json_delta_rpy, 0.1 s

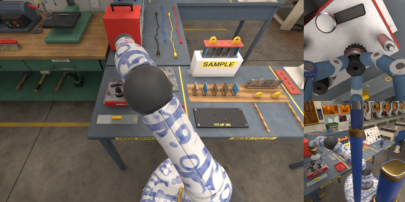R 482 344 955, 1 1 -100, -82 -57 -1, 20, tips 0 -17 145, 19 6 146, -13 12 145. Base. Camera 13 164 1522, 58 10 -81, 17 -99 0

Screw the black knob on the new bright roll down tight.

{"arm": {"rotation": {"roll": 0.1, "pitch": -0.2, "yaw": -0.2}, "grip": 0.04, "thumb": {"thumb_x": 0.0, "thumb_y": -1.4, "thumb_z": 1.1}, "index": {"index_x": 0.4, "index_y": 1.6, "index_z": 1.0}, "middle": {"middle_x": -1.2, "middle_y": 0.2, "middle_z": 1.6}}}
